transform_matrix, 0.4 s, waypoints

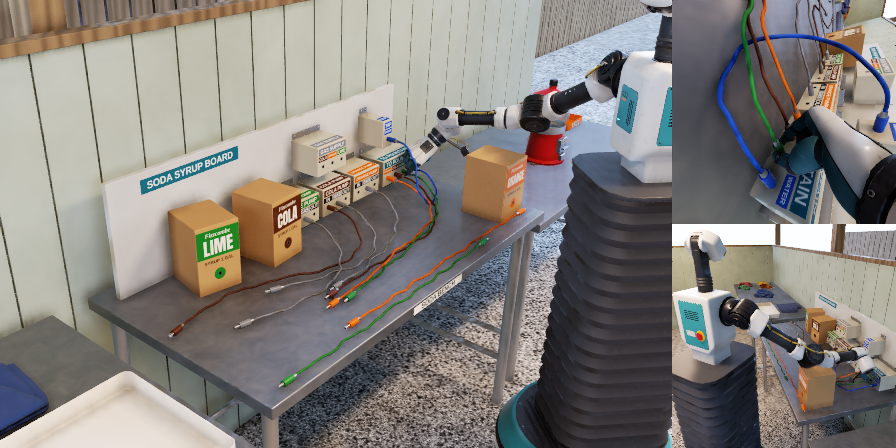R 484 -647 61, 39 -47 -79, 67 74 -10, 2, tips 17 35 124, 16 59 126, 7 45 62, -10 43 56, -22 42 51. Base. Camera 1019 1746 1053, -10 -89 -44, -99 11 1
matrix: -0.629 0.670 0.394 0.484 0.490 0.736 -0.468 -0.647 -0.603 -0.102 -0.791 0.061; gripper: 0.002; thumb: 0.017 0.035 0.124; index: 0.016 0.059 0.126; middle: 0.007 0.045 0.062; ring: -0.010 0.043 0.056; little: -0.022 0.042 0.051
base: 0.000 0.000 0.000

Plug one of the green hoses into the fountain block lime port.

matrix: -0.627 0.671 0.396 0.483 0.488 0.734 -0.472 -0.646 -0.608 -0.102 -0.788 0.059; gripper: 0.000; thumb: 0.017 0.065 0.111; index: 0.021 0.028 0.111
